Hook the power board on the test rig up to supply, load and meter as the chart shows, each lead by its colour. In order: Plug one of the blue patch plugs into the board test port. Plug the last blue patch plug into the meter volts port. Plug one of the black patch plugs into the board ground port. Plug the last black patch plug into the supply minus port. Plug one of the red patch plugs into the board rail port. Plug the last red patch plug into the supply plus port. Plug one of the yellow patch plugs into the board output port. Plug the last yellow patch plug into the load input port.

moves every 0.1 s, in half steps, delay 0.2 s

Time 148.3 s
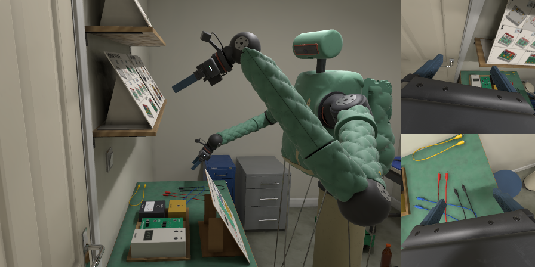C513 R486662727436577503504500600110e624593795 L479518484415550516516496599110e597583428

hold
hold
hold
E496504
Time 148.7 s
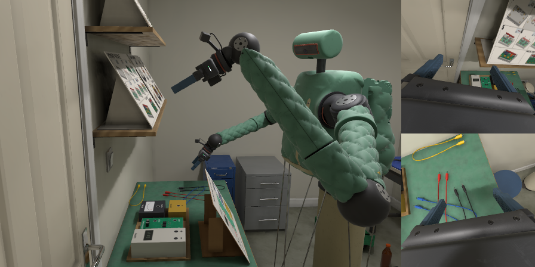C513 R486662727436577503504500600110e623593795 L479518484415551516516496599110e597583428

E476520
E448544
E425564
E421568
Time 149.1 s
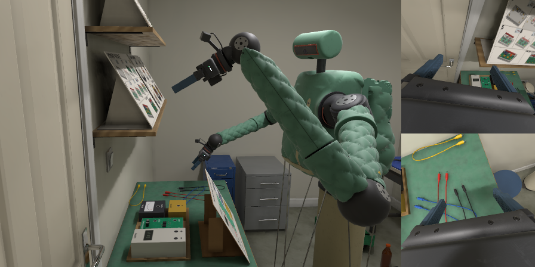C513 R486662727436577503504500600110e623593795 L479518484415551516516496599110e597583428

E439552
hold
hold
hold
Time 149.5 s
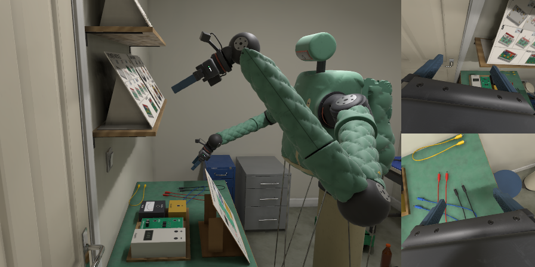C513 R486662727436577503504500600110e623593795 L479518484415551516516496599110e597583428

hold
hold
hold
R498510496500496500460
R490526494500492500460
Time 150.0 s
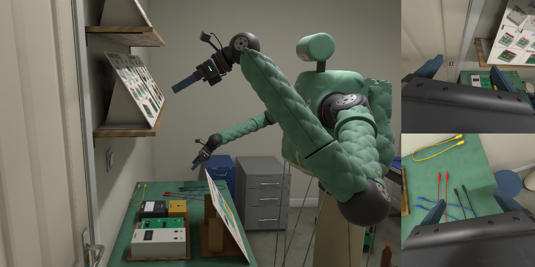C513 R486662727436577503504500600110e623593795 L479518484415551516516496599110e597583428

R480554491500486500460
R474574487500480502460e440500500
R469584485500478502460e436506498
R473576485500480500473e438508496
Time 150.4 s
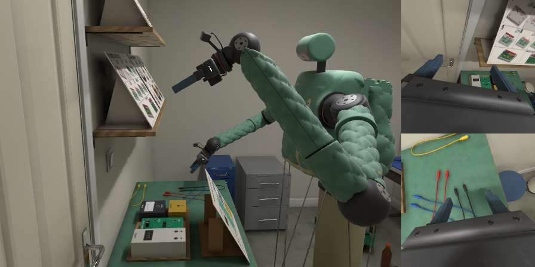C513 R481673725436577497494500600057e616592795 L479518484415551516516496599110e597583428

R482558489500484500500
R490534492500490500500
hold
R504498498500498500500
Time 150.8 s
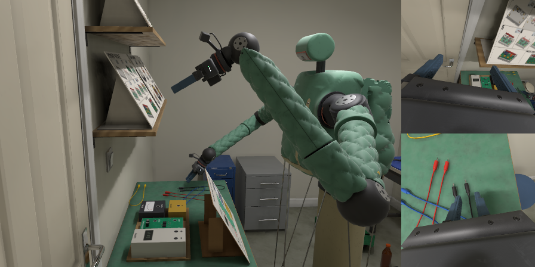C513 R476687723437577489483500599030e607594795 L479518484415551516516496599110e597583428

hold
hold
R490506496
R478514495500498500500
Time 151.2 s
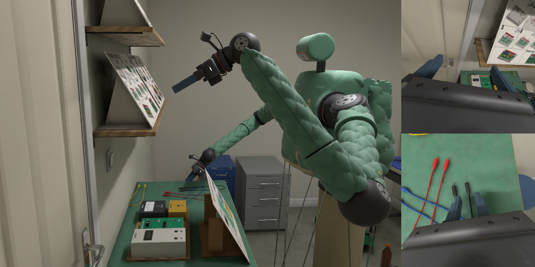C513 R477687723437577489482500598030e606593795 L479518484415550516516496599110e597583428

R470520493
R468524491500496500500
R474524493 L504498498
R484518497
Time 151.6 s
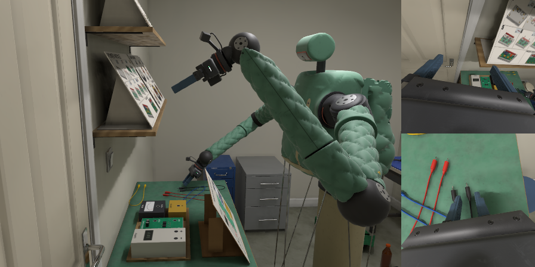C513 R470692721437577488480500598030e600597793 L479518484415551516516496599110e597583428

R494514496e494530486
R498506498
R502502498
hold
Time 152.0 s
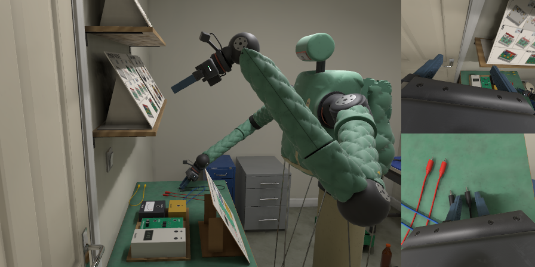C513 R467696721437577487480500598030e599601791 L479518484415551516516496599110e597583428

hold
R502496500500500500469
hold
hold
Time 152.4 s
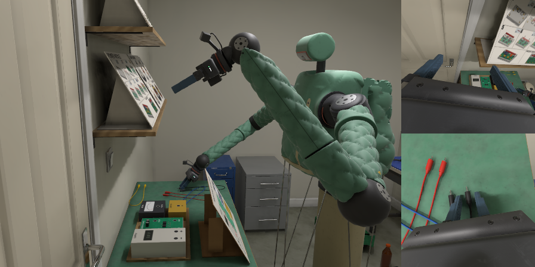C513 R467696721437577487480500598030e598601791 L479518484415551516516496599110e597583428

hold
hold
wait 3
R506484498500498502500
R510474492500494502500
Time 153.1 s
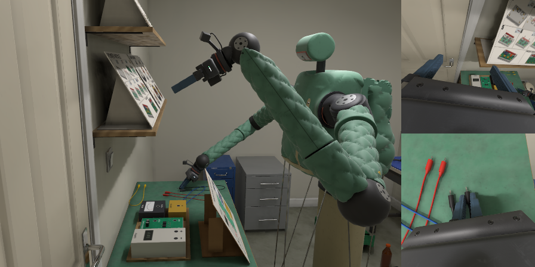C513 R467696721437577487480500598012e598601791 L479518484415551516516496599110e597583428

R521472479500484500500
R533472465500474500500
R546482450500464500500e459430517
R556492444500460500500e456432513
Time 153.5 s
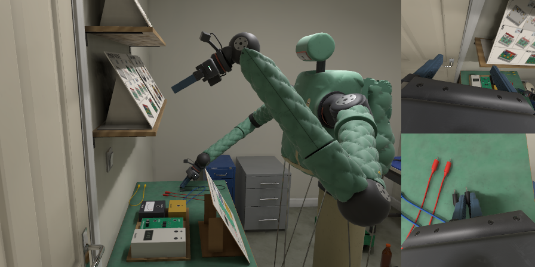C513 R470692718438576482472499596012e596591794 L479518484415551516516496599110e597583428

R564498448500462498500e458438509
R565502456498466498500
R555510466498474500500
R539516477500482500500
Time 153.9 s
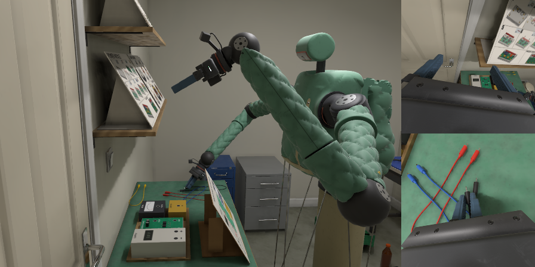C513 R481691707445577467447500585012e589578797 L479518484415551516516496599110e597583428

R524516485500490500500
R512514492
R506508498500498500500
R504500500
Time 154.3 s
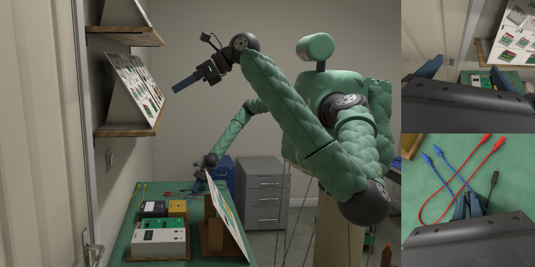C513 R488695702450577460438500578012e588579797 L479518484415551516516496599110e597583428

hold
hold
R504496500500500500515
R504496500500500500508
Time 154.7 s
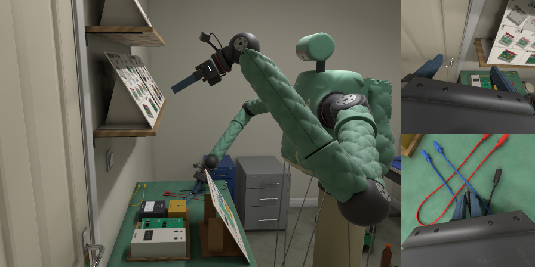C513 R488696702450577460437500578012e587579797 L479518484415551516516496599110e597583428

hold
hold
hold
hold
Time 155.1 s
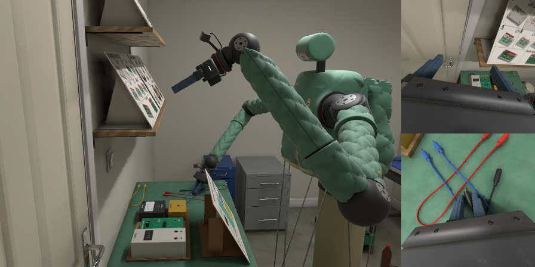C513 R488696702450577460437500578020e587579797 L479518484415551516516496599110e597583428

R504488500
R504476498
R498466488500500502508
R489458468498500504500
R478460449496500504510e502546490
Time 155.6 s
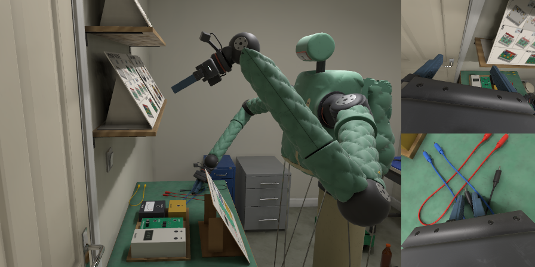C513 R488693702450577460437500578020e586576797 L479518484415551516516496599110e597583428

R470474433496500504500e503582480
R465486425496498504500e497600470
R459490415496498506500
R457496411496500506500
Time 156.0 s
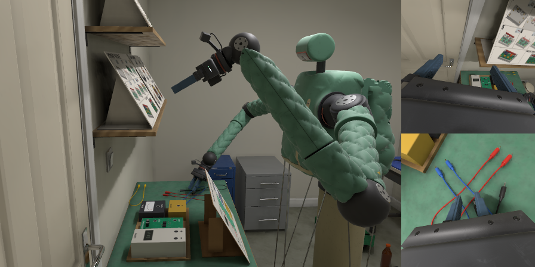C513 R482687690448574458437500578030e587589794 L479518484415551516516496599110e597583428

R466496429496500504500e475582459
R478498453496500504500e469542473
R491498478e476512487
Re486506492
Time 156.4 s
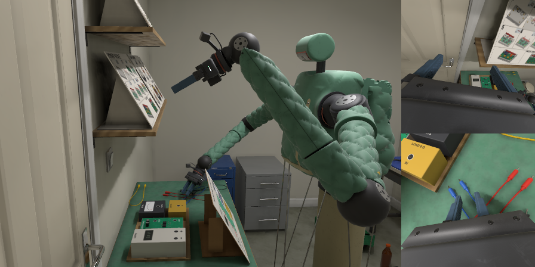C513 R473687674446571455437500577030e583605786 L479518484415551516516496599110e597583428

hold
hold
hold
hold
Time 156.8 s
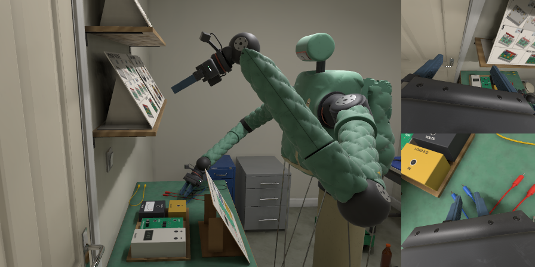C513 R473687672445571455437500577030e582605786 L479518484415550516516496599110e597583428

hold
R502498502
hold
hold
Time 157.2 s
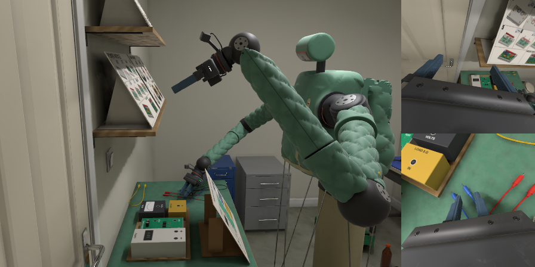C513 R472687672445571455437500577030e582605786 L479518484415551516516496599110e597583428

hold
R492504488500498500503e478510489
R481512479500496500506e459512481
R473518473500496500500e451514478
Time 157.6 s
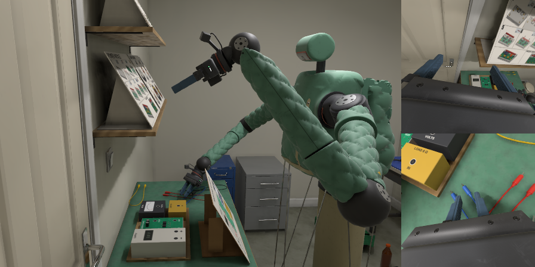C513 R472688672445571455436500577031e581605786 L479518484415550516516496599110e597583428

R473522475500496500500e453516476
R483520481e467518479
R494518492
R500516498
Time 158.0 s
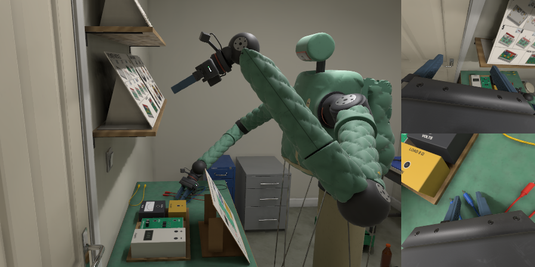C513 R466693667447571453434500575036e573608782 L479519484415551516516496599110e597583428

R502512498e486508490
R502504498
hold
hold
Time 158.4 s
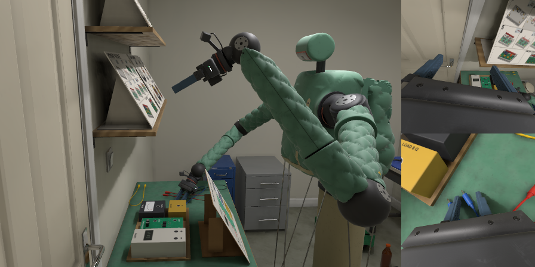C513 R466696666447571453434500575036e571609781 L479518484415550516516496599110e597583428

R502498500500500500464
hold
hold
hold
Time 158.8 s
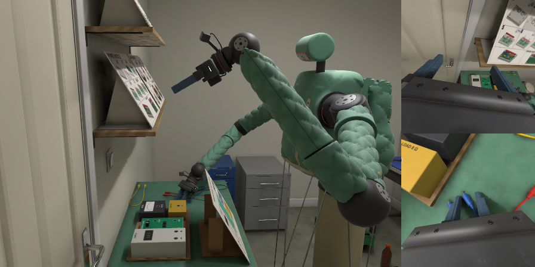C513 R466696666447571453434500575012e571609781 L479518484415551516516496599110e597583428

hold
hold
R502484500
R500470498502500500500
R494454496508502494500
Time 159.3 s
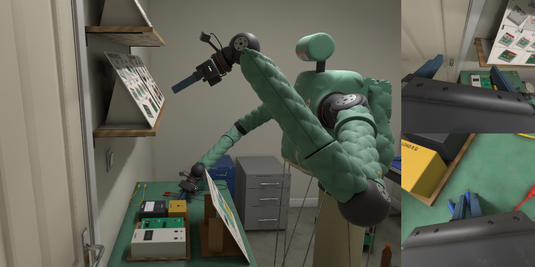C513 R466695666447571453434500575012e571608781 L479518484415551516516496599110e597583428

R486444494514504486500
R476440489521506475500
R469444485527508467500
R465442483531508461500
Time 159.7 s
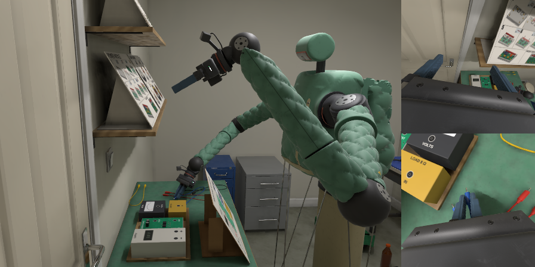C513 R462685665453579462436500577012e564603781 L479518484415551516516496599110e597583428

R463442481531508459500
R465446479529512461500e409540421
R469450475527518463500e409544411
R477464467523526467500
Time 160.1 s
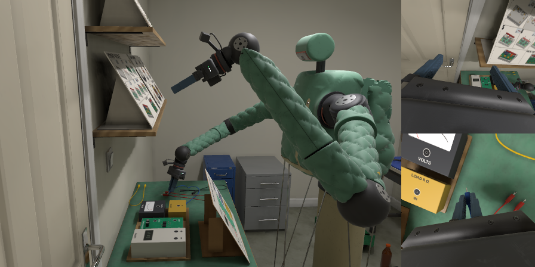C513 R454674662476596482442501581012e547607769 L479519484415551516516496599110e597583428

R483478459517536473500
R486490448511544478500
R486496446509548480500
R488498446507548480500
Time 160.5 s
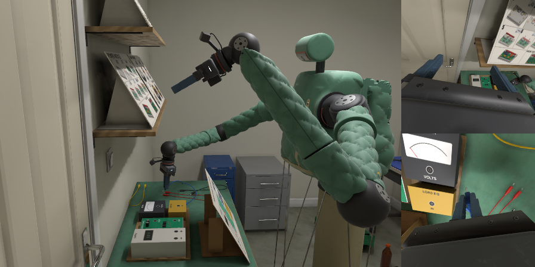C513 R450669653495600498464500593012e532615753 L479518483415551516516496599110e597583428

R488498444503548478500
R488498444501548478500
R488496444501546480500
R490498444499546480500
